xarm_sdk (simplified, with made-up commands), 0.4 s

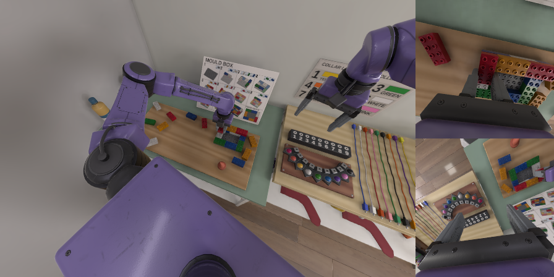R 538 -56 354, 0 0 -100, 0 100 0, 94. L 501 255 60, 0 0 -100, 27 -96 0, 31. Base. Head 38 59. Camera 104 42 703, 40 31 -86, 61 -79 0
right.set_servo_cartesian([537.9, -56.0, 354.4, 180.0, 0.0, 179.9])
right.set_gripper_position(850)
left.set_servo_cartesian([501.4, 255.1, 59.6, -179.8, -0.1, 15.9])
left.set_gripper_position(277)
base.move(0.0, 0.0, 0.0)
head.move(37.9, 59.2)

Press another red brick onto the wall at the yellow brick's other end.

right.set_servo_cartesian([537.7, -56.1, 354.6, 180.0, 0.0, 179.9])
left.set_servo_cartesian([500.8, 254.6, 50.2, -180.0, 0.2, 15.9])
left.set_gripper_position(187)
base.move(0.1, 0.0, 0.0)
